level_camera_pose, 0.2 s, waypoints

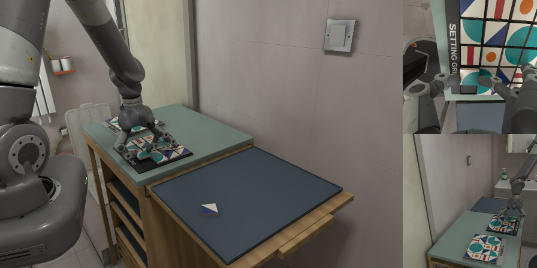R -216 460 883, 4 100 3, 82 -5 58, 32, tips 0 -30 158, 30 113 166, 0 25 160, -30 113 166. Base. Camera 1341, -1 41 91, 100 3 0
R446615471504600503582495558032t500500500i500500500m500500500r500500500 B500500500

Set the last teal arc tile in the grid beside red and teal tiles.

R446617471504600503582495558017t500502499m500497499
